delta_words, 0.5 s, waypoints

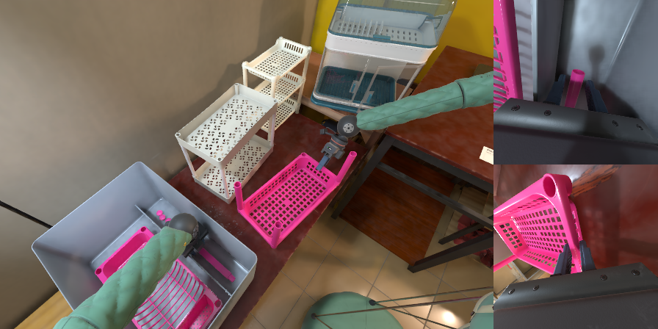R 302 843 574, -42 83 -37, 62 56 55, 16. L -214 875 242, -1 100 0, 62 0 78, 38. Base. Camera 904, -3 82 58, 100 3 0

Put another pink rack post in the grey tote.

R right 0 tipaway 0 close 9 L right 1 up 195 away 1 B500500500
